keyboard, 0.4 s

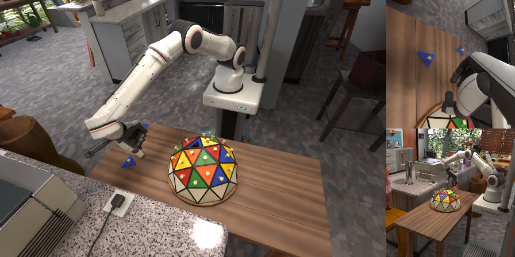R -251 663 539, 45 89 -1, -42 22 88, 14, tips 24 42 155, 24 91 156, 9 62 105, -14 57 93, -31 56 85. Base. Camera 789, -3 70 71, 100 4 0

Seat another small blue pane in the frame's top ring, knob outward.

> a63 f41 w23 j16 x1
